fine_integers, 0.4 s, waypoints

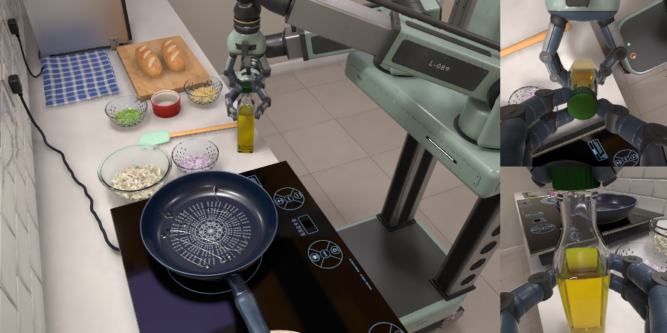R 538 -159 116, 44 86 -26, 89 -45 0, 40, tips 0 -29 144, 12 28 146, -12 28 146. L 541 -152 210, 0 -1 -100, -87 50 0, 20, tips 0 20 145, 12 -18 146, -12 -16 145. Camera 896 707 791, -29 -67 -68, -92 38 1
53846,-15937,11597,-17752,-10899,-13682,4018,0,-2948,14445,1152,2768,14632,-1152,2792,14621,54053,-15185,21009,15744,-27122,75,1969,0,1964,14454,1151,-1847,14600,-1151,-1584,14542

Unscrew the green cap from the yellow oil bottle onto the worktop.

53891,-15969,11376,-17805,-10864,-13644,2528,0,454,13060,1151,-310,13447,-1151,-167,13540,53843,-15332,21158,26382,-17059,8,486,0,-1391,12612,1152,910,13368,-1152,713,13515
